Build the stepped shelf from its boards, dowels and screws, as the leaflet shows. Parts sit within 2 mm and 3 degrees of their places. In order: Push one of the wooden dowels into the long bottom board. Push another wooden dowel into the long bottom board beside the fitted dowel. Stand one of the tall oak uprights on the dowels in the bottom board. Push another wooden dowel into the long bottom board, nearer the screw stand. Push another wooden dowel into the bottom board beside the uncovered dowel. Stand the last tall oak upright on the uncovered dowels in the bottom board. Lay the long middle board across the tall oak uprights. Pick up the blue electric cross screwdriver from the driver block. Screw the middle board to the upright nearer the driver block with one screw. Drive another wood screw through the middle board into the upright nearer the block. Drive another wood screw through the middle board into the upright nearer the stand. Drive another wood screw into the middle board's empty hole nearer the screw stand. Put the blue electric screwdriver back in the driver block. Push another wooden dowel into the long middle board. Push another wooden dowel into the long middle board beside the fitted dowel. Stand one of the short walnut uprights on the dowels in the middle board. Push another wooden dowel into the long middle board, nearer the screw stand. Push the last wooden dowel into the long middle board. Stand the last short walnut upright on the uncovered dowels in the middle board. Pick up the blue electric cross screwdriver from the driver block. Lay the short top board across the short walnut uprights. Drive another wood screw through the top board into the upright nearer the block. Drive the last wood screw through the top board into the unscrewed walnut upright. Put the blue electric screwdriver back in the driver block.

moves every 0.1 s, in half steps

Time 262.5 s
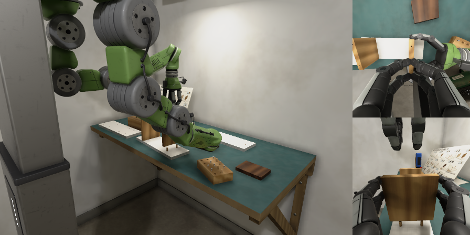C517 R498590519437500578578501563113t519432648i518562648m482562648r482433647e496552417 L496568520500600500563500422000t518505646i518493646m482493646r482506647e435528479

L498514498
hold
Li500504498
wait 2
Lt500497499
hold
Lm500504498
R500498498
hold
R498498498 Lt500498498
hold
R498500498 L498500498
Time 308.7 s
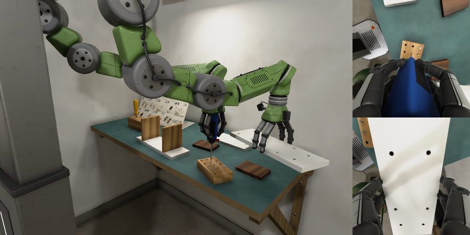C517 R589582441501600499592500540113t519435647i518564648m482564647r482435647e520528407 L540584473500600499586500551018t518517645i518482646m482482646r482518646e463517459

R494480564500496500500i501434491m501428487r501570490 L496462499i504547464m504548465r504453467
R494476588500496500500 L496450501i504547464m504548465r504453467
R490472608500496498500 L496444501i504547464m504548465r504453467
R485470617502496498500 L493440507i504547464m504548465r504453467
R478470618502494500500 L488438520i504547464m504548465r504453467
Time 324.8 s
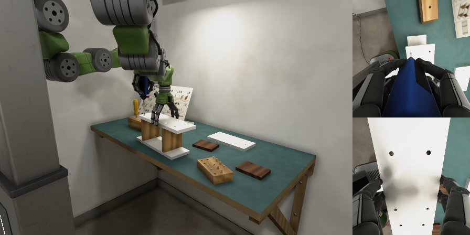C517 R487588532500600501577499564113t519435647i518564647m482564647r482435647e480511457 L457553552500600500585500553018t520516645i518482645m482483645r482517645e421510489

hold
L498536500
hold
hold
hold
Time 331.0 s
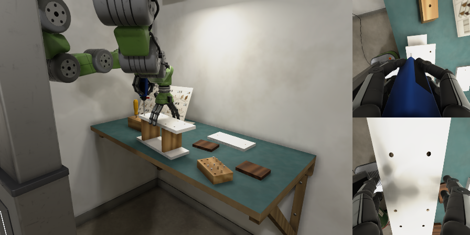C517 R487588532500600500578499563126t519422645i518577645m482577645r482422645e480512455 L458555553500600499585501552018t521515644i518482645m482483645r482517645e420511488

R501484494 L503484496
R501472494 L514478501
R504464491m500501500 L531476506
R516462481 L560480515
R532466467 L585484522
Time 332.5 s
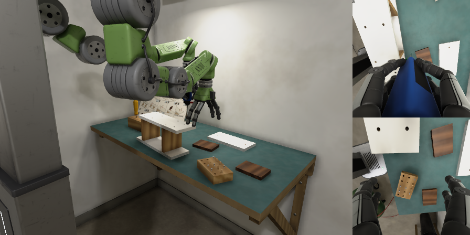C517 R535575488500600501578499563126t519421644i518579644m482579644r482421644e495524423 L518559538499600499586501551018t521515644i518482645m482483645r482517645e456501493

R591518413e530524467 L560530393e520512471
R589526415 L556528392
R587534416 L549526389
R588534419 L545524388
R589536417 L539524385
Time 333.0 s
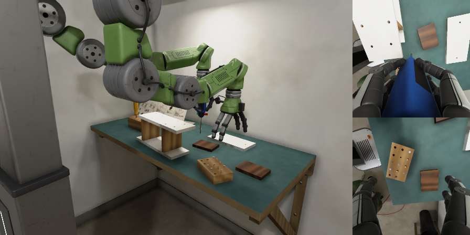C517 R560583466500600501578500563126t519421644i518579644m482579644r482421644e503529414 L533567509499600499586501551018t521515644i518482645m482483645r482517645e463506478

R587536416 L536524385500500498500
R586536418 L530522381
R586534418 L526520381
R581532423 L519520384
R569528433 L514520391498500498500
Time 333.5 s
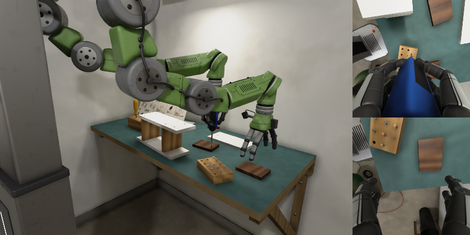C517 R583593445499600501578500563126t519421644i518579644m482579644r482421644e514532408 L541574478500600500586500551018t521515644i518482645m482483645r482517645e465513462

R549518452 L508522412
R530510471 L504522436
R512504488 L501518464
L497512485
L496504497
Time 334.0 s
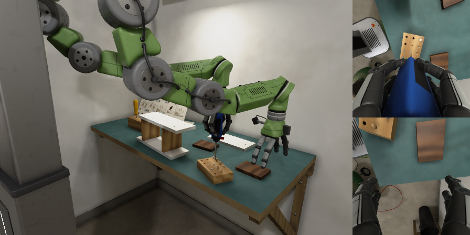C517 R589595440500600501578500563126t519421644i518579644m482579644r482421644e519531406 L543580466501600499586500551018t521515644i518482645m482483645r482517645e466516455

R496496499
hold
hold
hold
hold
R496498501 L494496501
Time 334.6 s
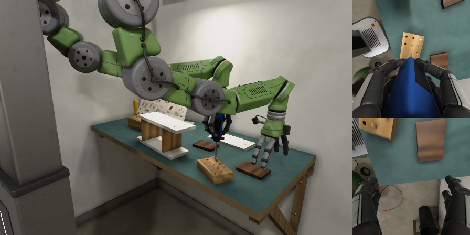C517 R589595440500600501578499563126t519421644i518579644m482579644r482421644e519531406 L543580466501600499586500551018t521515644i518482645m482483645r482517645e466516455

R493498505 L491496502
hold
R496498501 L494494501
hold
hold
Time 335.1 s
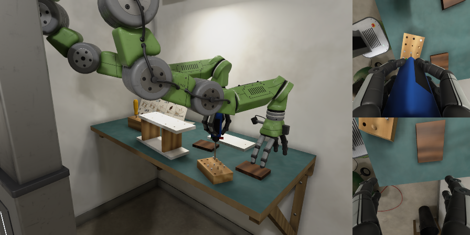C517 R588595440500600501578500563126t519421644i518579644m482579644r482421644e518531406 L542579466501600499586500551018t521515644i518482645m482483645r482517645e465517456

L496500499
L496502499
L496506499
L496508497
L494512497498500500500
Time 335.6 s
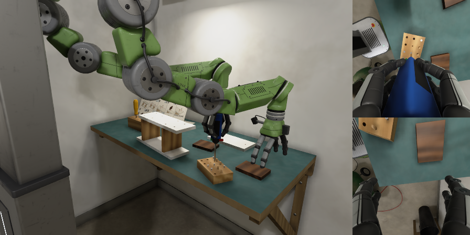C517 R588595440500600501578500563126t519421644i518579644m482579644r482421644e518531406 L542582466501600499586500551018t521515644i518482645m482483645r482517645e465517455

L494512499
L496510501
L496506499
L494506499
L494506499
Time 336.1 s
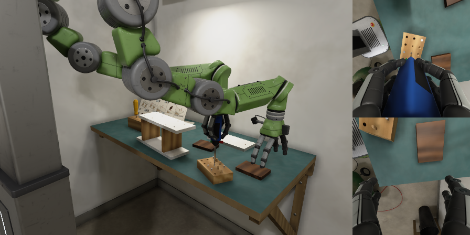C517 R588595440500600501578499563126t519421644i518579644m482579644r482421644e518531406 L542584466501600498586500551018t521515644i518482645m482483645r482517645e465518456

hold
hold
L496500499
hold
L496498499
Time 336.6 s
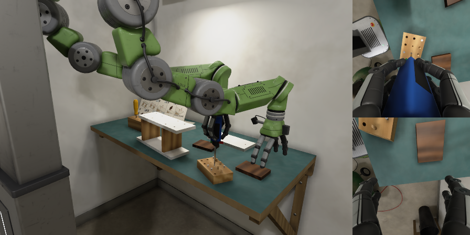C517 R588595440500600501578500563126t519421644i518579644m482579644r482421644e518531406 L542584466501600498586500551018t521515644i518482645m482483645r482517645e465518456

hold
hold
hold
hold
hold
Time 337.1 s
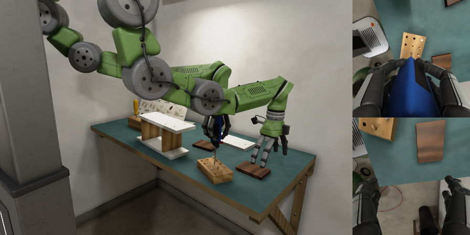C517 R588595440500600501578499563126t519421644i518579644m482579644r482421644e518531406 L542584466501600498586500551018t521515644i518482645m482483645r482517645e465518456

R500492510 L496492499
R503482527 L496482499
R507468550 L498468500i499547468m499547466r499453467
R511456571 L496456499
R514446588 L496446499
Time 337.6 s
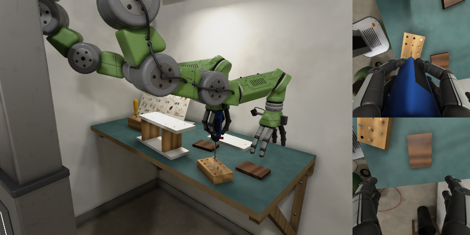C517 R591589453500600500578500563126t519421644i518579644m482579644r482421644e523526412 L542578466501600498586500551018t521515644i518482645m482483645r482517645e465517456

R514440598 L495442503i499547468m499547466r499453467
R514436602 L492438513i499547468m499547466r499453467
R509438603 L485438528i499547468m499547466r499453467
R496446599 L477436549i499547468m499547466r499453467
R480456598 L467432569502500502500i499547468m499547466r499453467
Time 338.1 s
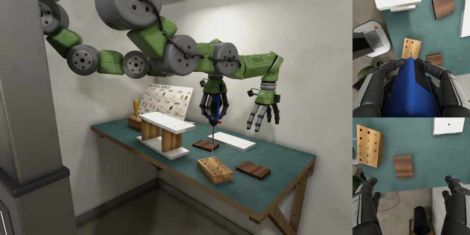C517 R593574479500600500578500563126t519421644i518579644m482579644r482421644e532506429 L540562474501600498586500551018t521515644i518482645m482483645r482517645e464512458

R454472593 L456428583i499547468m499547466r499453467
R433486587e478478551 L449428590i499547468m499547466r499453467
R416496580e465498544 L445428591i499547468m499547466r499453467e483470546
R407498574e460506541 L441430589i499547468m499547466r499453467
R400504569500500500500e453508536 L437432586i499547468m499547466r499453467e489478526
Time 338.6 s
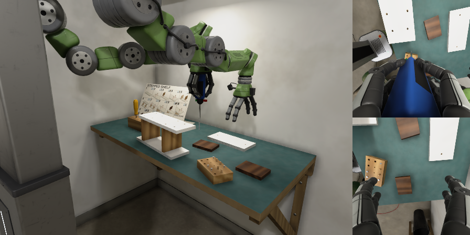C517 R575572502500600500578500563126t519421644i518579644m482579644r482421644e525501442 L526544497501600499586500551018t521515644i518482645m482483645r482517645e458505469

R396504566 L434430583i499547468m499547466r499453467
R393506560 L432434583500500502500i499547468m499547466r499453467
R392500555 L428436584i499547468m499547466r499453467
R387500550 L427448586i499547468m499547466r499453467
R385502548 L428462591500500502500i499547468m499547466r499453467
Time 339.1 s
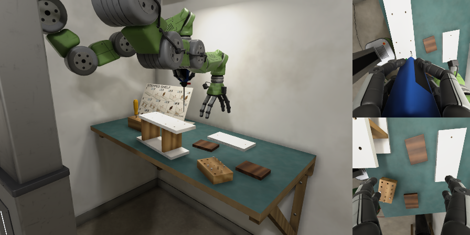C517 R547574518501600500578500563126t519421644i518579644m482579644r482421644e511503449 L509530519500600499586501551018t521515644i518482645m482483645r482517645e449495479

R385502542 L431478597i499547468m499547466r499453467
R385500538 L432492601i499547468m499547466r499453467
R384502532e446508517 L432500601i499547468m499547466r499453467
R383500529e446508517 L429502599i499547468m499547466r499453467
R380500523 L422502593i498547468m499547466r498453467
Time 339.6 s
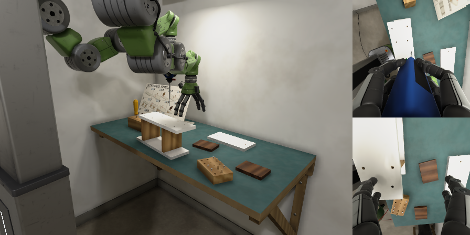C517 R516575528501600500578499563126t519421644i518579644m482579644r482421644e495506453 L491529547500600498586502551018t521515644i518482645m482483645r482517645e442490492

R381500519 L419500587i498547468m499547466r498453467
R384502513 L421500577502498498500i498547468m498547466r498453467
R393502509 L429500564i498547468m498547466r498453467
R416508503 L447500543i498547468m498547466r498453467
R441512499 L467500526i498547468m498547466r498453467
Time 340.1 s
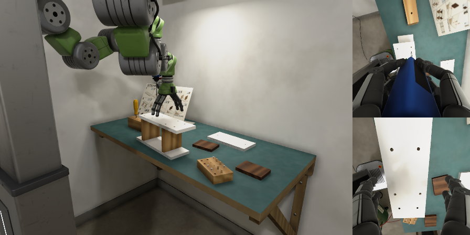C517 R489576532501600500578499563126t519421644i518579644m482579644r482421644e482506454 L473530564501600498586501551018t521515644i518482645m482483645r482517645e433490502

R468514496 L486508508i498547468m498547466r498453467e494500511
R489510496 L498516498i498547468m498547466r498453467e497508504
R499504496 L501534494i498547468m498547466r498453467e500522498
Re501500504 L501544494i498547468m498547466r498453467e500536502
Re501494504 L499538496i498547468m498547466r498453467e500532502
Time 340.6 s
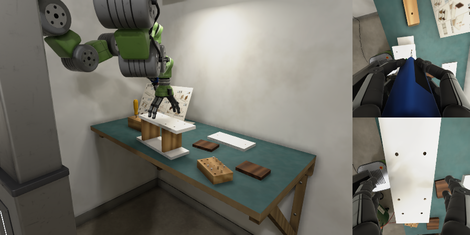C517 R487579532500600500578500563126t519421644i518579644m482579644r482421644e480508455 L473539565500600498586501551018t521515644i518482645m482483645r482517645e432494502

Re501492504 L499526496i498547468m498547466r498453467e502522502
L499512496i498547468m498547466r498453467e500508502
Li498547468m498547466r498453467e502500502
Li498547468m498547466r498453467
Li498547468m498547466r498453467
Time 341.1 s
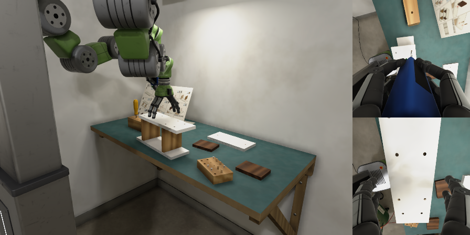C517 R487578532500600500578500563126t519421644i518579644m482579644r482421644e480507455 L472542565500600499586501551018t521515644i518482645m482483645r482517645e432497502

Li498547468m498547466r498453467
Lt498468481i498547468m498547466r498453467
R501498494 Li498547468m498547466r498453467
R501498492 L501494492i498547468m498547466r498453467
R503498492 Li498547468m498547466r498453467
Li498547468m498547466r498453467
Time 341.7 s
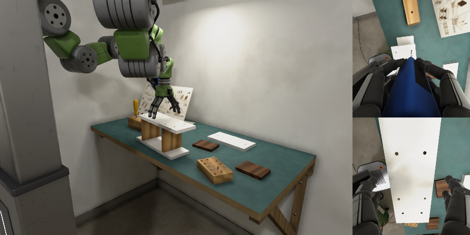C517 R487579532500600500578500563126t519421644i518579644m482579644r482421644e480507454 L473542565500600499586501551018t521515644i518482645m482483645r482517645e432497502

L501496496i498547468m498547466r498453467
Li498547468m498547466r498453467
R499500496 Li498547468m498547466r498453467
R499506496 Li498547468m498547466r498453467
R499514496 Li498547468m498547465r498453467
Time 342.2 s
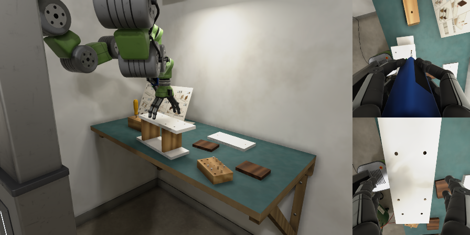C517 R487580532500600500578500563126t519421644i518579644m482579644r482421644e480507454 L473542565500600498586501551018t521515644i518482645m482483645r482517645e432497502

R499522496 Li498547468m498547465r498453467
R499526496 Li498547468m498547465r498453467
R499526496500502500500 Li498547468m498547466r498453467
R501522496 Li498547468m498547466r498453467
R501516496500500500500 Li498547468m498547465r498453467
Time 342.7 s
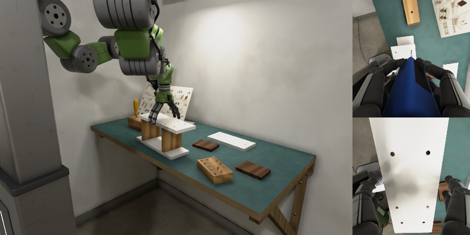C517 R487587532500600499578500562126t519421644i518579644m482579644r482421644e480509456 L473542565500600499586501551018t521515644i518482645m482483645r482517645e432497502

R501506496 Li498547468m498547465r498453467
R499500496 Li498547468m498547465r498453467
Rt500502501m500498501 Li498547468m498547465r498453467
Rt500507503i500494503m500493503r500505503 Li498547468m498547465r498453467
Rt500512503i500489503m500488503r500511503 Li498547468m498547465r498453467
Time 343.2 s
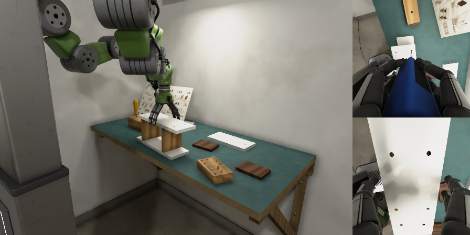C517 R487587532500600499578500563126t519425645i518576645m482575646r482423645e480509456 L473542565500600499586501551018t521515644i518482645m482483645r482517645e432497502

Rm500488502 Li498547468m498547465r498453467
Ri500490501m500489501r500510501 Li498547468m498547465r498453467
Ri500489500m500490500r500511500 Li498547468m498547465r498453467
Rt500496500i500496501m500496501r500504501 Li498547468m498547465r498453467
Rt500512504i500471504m500470504r500530504 Li498547468m498547465r498453467
Rt500531505i500445499m500444498r500556499 Li498547468m498547465r498453467
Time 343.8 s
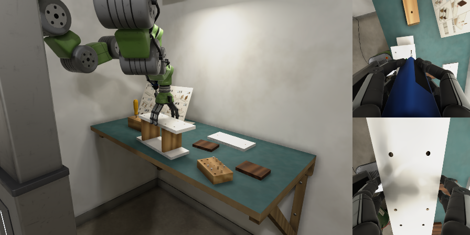C517 R487587532500600499578500562117t519432647i518564647m482564647r482433646e480509456 L473542565500600498586501551018t521515644i518482645m482483645r482517645e432497502

Rt500542503i500432491m500431490r500570491 Li498547468m498547465r498453467
Rr500570491 Li498547468m498547465r498453467
Rm500433489 Li498547468m498547465r498453467
Li498547468m498547465r498453467
Li498547468m498547465r498453467
Li498547468m498547465r498453467
Li498547468m498547465r498453467
R501500494 Li498547468m498547465r498453467
R501502492 Li498547468m498547465r498453467
R501504492 Li498547468m498547465r498453467
R499508492 Li498547468m498547465r498453467
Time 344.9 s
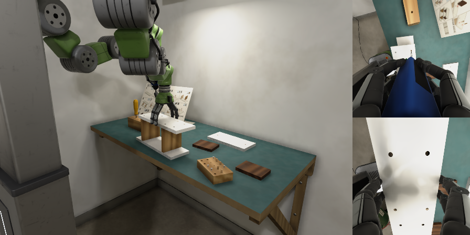C517 R487587532500600500578500562113t519433648i518562648m482563648r482434647e480510456 L473542565500600499586501551018t521515644i518482645m482483645r482517645e432497502

R500510490 Li498547468m498547465r498453467
R500512490 Li498547468m498547465r498453467
Li498547468m498547465r498453467
Li498547468m498547465r498453467
Li498547468m498547465r498453467
R502512490 Li498547468m498547465r498453467
Rr500571490 Li498547468m498547465r498453467
Li498547468m498547465r498453467
Lt499468481i497547468m498547465r497453467
Li497547468m498547465r497453467
Li497547468m498547465r497453467
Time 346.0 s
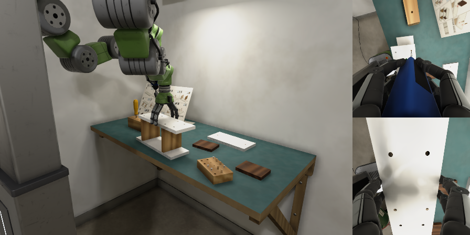C517 R487587532500600500578500562113t519433648i518562648m482563648r482434647e480510456 L473542565500600499586501551017t521515644i518482645m482483645r482517645e432497502

Lt498468481i497547467m498547465r497453467
Li497547467m498547465r497453467
Li497547467m498547465r497453467
R501512492498498500500 Li497547468m498547465r498453467
Li498547468m498547465r498453467
Li498547468m498547465r498453467
R502512490 Li498547467m498547465r498453467
Li498547467m498547465r498453467
Li498547468m498547465r498453467
L501498496i498547468m498547465r498453467
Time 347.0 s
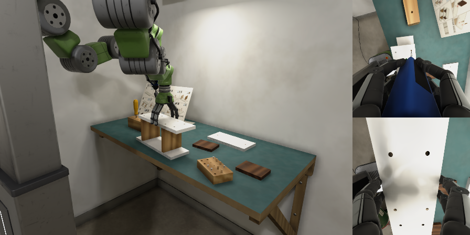C517 R487587532500600500578500563113t519433648i518563648m482563648r482434647e480509456 L473542565500600499586500551017t521515644i518482645m482483645r482517645e432497502

L501500496i498547468m498547465r498453467
L501502496i498547467m498547465r498453467
L498504498i498547467m498547465r498453467
L498508498i498547468m498547465r498453467
L498510498i498547468m498547465r498453467
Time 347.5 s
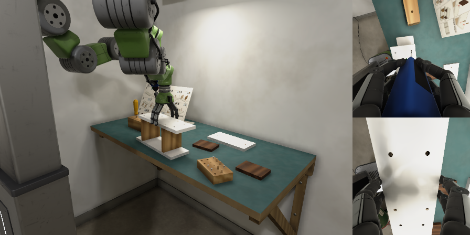C517 R487587532500600500578500563113t519433648i518563648m482563648r482434647e480509456 L473544565500600498586501551017t521515644i518482645m482483645r482517645e432498502

L500510498i498547468m498547465r498453467
L500508498i498547467m498547465r498453467
L501504496i498547467m498547465r498453467
L501502496i498547468m498547465r498453467
Li498547468m498547465r498453467
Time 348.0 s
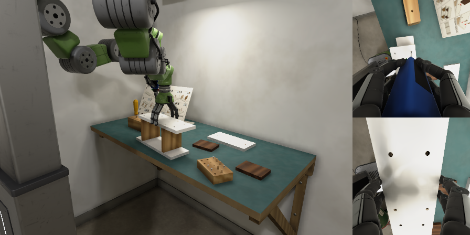C517 R487587532500600500578500563113t519433648i518563648m482563648r482434647e480509456 L473546565500600499586501551017t521515644i518482645m482483645r482517645e432500502

Li498547468m498547465r498453467
Li498547467m498547465r498453467
Li498547467m498547465r498453467
Li498547468m498547465r498453467
Rt500539502r500572490 Li498547468m498547465r498453467
L500500498i498547468m498547465r498453467
L500504498i498547467m498547465r498453467
L499506496i498547467m498547465r498453467
L499510496i498547468m498547465r498453467
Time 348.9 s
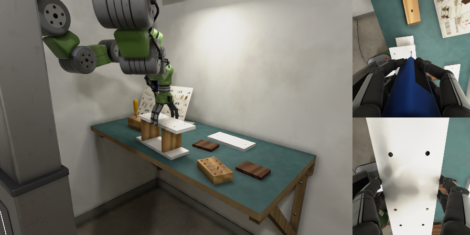C517 R487587532500600500578500563113t519433648i518563648m482563648r482434647e480509456 L472547565500600499586500551017t521515644i518482645m482483645r482517645e432501502

L501512496498500498500i498547468m498547465r498453467
L501512496i498547468m498547465r498453467
R501514492 L498510498500500500500i498547467m498547465r498453467
L499510496i498547468m498547465r498453467
L501514496i498547468m498547465r498453467
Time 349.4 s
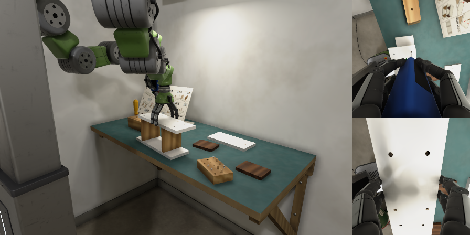C517 R487587532500600500578500563113t519433648i518563648m482563648r482434647e480509457 L472550565501600498586500551017t521515644i518482645m482483645r482517645e432503502

L500516498i498547468m498547465r498453467
Li498547468m498547465r498453467
L498518498i498547468m498547465r498453467
Li498547468m498547465r498453467
L499522496i498547468m498547465r498453467
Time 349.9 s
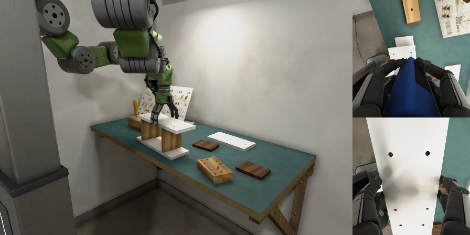C517 R487587532500600500578500563113t519433648i518563648m482563648r482434647e480509457 L472550565501600499586499552017t521515644i518482645m482483645r482517645e432503502

R503514494 L501524496i498547468m498547465r498453467
L499528496i498547468m498547465r498453467
R503516494 L499532496t497468480m500547466r500453466
R503516496 L499536496
L499538496
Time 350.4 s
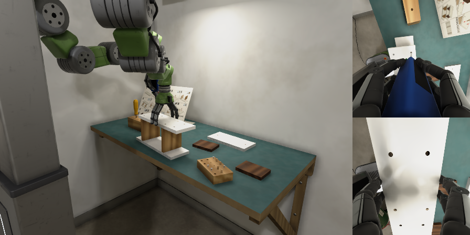C517 R487587532500600500578500563113t519433648i518563648m482563648r482434647e480508458 L472550565501600499586499552017t521515644i518482645m482483645r482517645e432504502

L498540498
L498540498
L498540498
hold
hold
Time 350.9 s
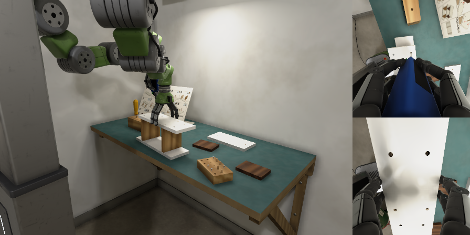C517 R487587532500600500578500563113t519433648i518563648m482563648r482434647e480508458 L472551565501600499585499552018t521515644i518482645m482483645r482517645e432504502

hold
R505516497i500434490r500573489
hold
hold
hold
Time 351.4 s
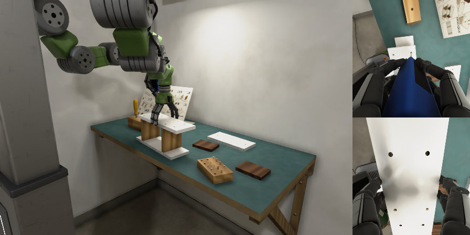C517 R487587532500600500578500563113t519433648i518563648m482563648r482434647e480508458 L472551565501600499585499552017t521515644i518482645m482483645r482517645e432504502

hold
hold
hold
hold
L499534496
